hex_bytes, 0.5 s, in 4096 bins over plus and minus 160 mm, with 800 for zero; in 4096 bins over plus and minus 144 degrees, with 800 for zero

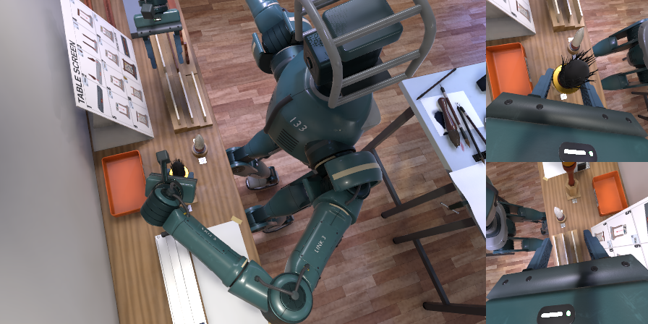R -133 712 569, 19 79 -58, -96 2 -30, 61. L -87 804 277, 7 79 60, 99 0 -12, 51. Base. Camera 986, 9 92 37, 99 -10 0

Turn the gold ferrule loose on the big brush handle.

80080080080080080070F8128147F898180B60B9F2800800800
